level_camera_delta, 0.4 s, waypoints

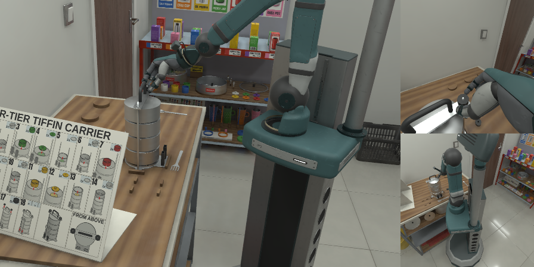R -139 474 1274, -54 77 -33, -52 0 85, 19, tips 14 23 124, 15 70 126, 7 44 71. Base. Camera 1620, 3 45 90, 100 -6 0

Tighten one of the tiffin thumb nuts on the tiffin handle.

R500500500507491490502t501498500i500502500m500500503
